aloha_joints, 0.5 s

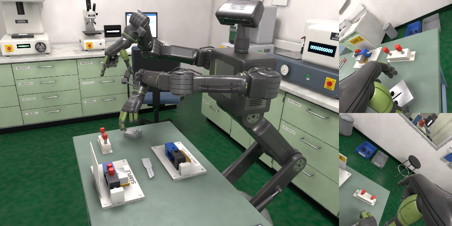R joints 99 17 -62 82 -120 103 -125, 560 -55 308, 0 0 -100, 100 0 0, 72, tips 15 -12 123, 15 105 124, 6 43 75, -10 40 66, -21 39 60. L joints 92 -12 -102 68 65 -99 121, 512 -85 57, 0 0 -100, -74 -67 -1, 80, tips 15 1 124, 24 -94 125, 7 -94 125, -10 -40 66, -21 -39 59. Torso joints 337. Base. Camera 729 1055 611, -31 -86 -40, -94 33 2
[1.610, -0.202, -1.772, 1.195, 1.129, -1.737, 2.117, 0.84, 0.015, 0.001, 0.124, 0.024, -0.094, 0.125, 0.007, -0.094, 0.125, -0.010, -0.040, 0.066, -0.021, -0.039, 0.059, 1.722, 0.290, -1.075, 1.428, -2.102, 1.805, -2.188, 0.75, 0.015, -0.012, 0.123, 0.015, 0.105, 0.124, 0.006, 0.043, 0.075, -0.010, 0.040, 0.066, -0.021, 0.039, 0.060, 0.337, 0.000, 0.000, 0.000]

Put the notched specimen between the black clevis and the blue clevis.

[1.611, -0.197, -1.774, 1.197, 1.128, -1.732, 2.113, 0.84, 0.015, 0.001, 0.124, 0.024, -0.094, 0.125, 0.007, -0.095, 0.125, -0.010, -0.040, 0.066, -0.021, -0.039, 0.059, 1.722, 0.290, -1.075, 1.427, -2.102, 1.804, -2.189, 0.75, 0.015, -0.012, 0.123, 0.015, 0.106, 0.124, 0.006, 0.044, 0.075, -0.010, 0.040, 0.066, -0.021, 0.039, 0.060, 0.337, 0.000, 0.000, 0.000]
